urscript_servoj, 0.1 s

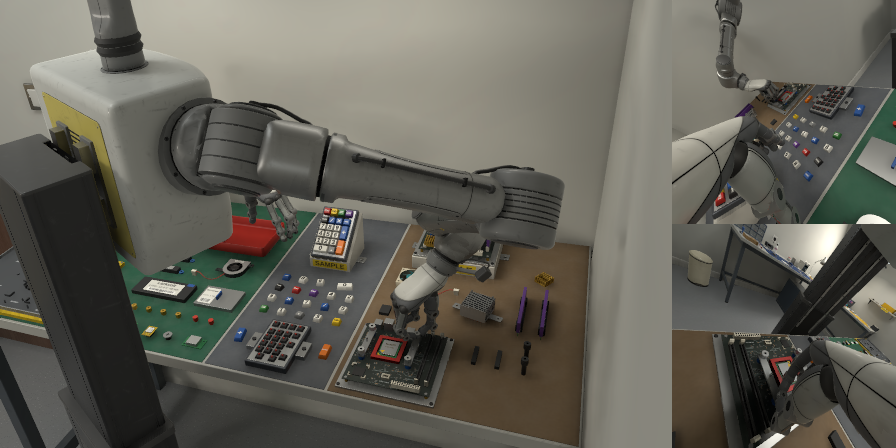R joints 56 55 -89 106 105 -68 -107, 416 -240 36, -2 0 -100, -93 36 2, 0, tips 18 37 121, 21 61 123, 7 48 69, -11 45 61. L joints 27 72 -65 140 58 -42 -11, 379 193 133, 0 -1 -100, -14 99 -1, 104, tips 9 10 133, 25 -112 135, 7 -113 135, -11 -113 131. Torso joints 906. Base. Camera -307 -903 880, 54 67 -51, 75 -66 -7
servoj([0.9813, 0.9546, -1.5589, 1.8539, 1.8401, -1.1953, -1.8595]) # right
rq_move(254) # right
set_thumb([0.018, 0.037, 0.121]) # right
set_index([0.021, 0.061, 0.123]) # right
set_middle([0.007, 0.048, 0.069]) # right
set_ring([-0.011, 0.045, 0.061]) # right
servoj([0.4707, 1.2569, -1.1286, 2.4361, 1.0065, -0.7278, -0.1970]) # left
rq_move(0) # left
set_thumb([0.009, 0.010, 0.133]) # left
set_index([0.025, -0.112, 0.135]) # left
set_middle([0.007, -0.113, 0.135]) # left
set_ring([-0.011, -0.113, 0.131]) # left
set_torso([0.906])
set_base([0.000, 0.000, 0.0000])

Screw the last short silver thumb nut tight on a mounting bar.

servoj([0.8831, 1.0829, -1.4935, 1.9131, 1.8654, -0.9004, -1.5363]) # right
set_thumb([0.019, 0.050, 0.116]) # right
set_index([0.022, 0.047, 0.116]) # right
set_middle([0.007, 0.048, 0.068]) # right
set_ring([-0.011, 0.047, 0.060]) # right
servoj([0.4692, 1.2546, -1.1296, 2.4341, 1.0035, -0.7282, -0.1971]) # left
set_torso([0.907])
set_base([0.000, 0.000, -0.0005])
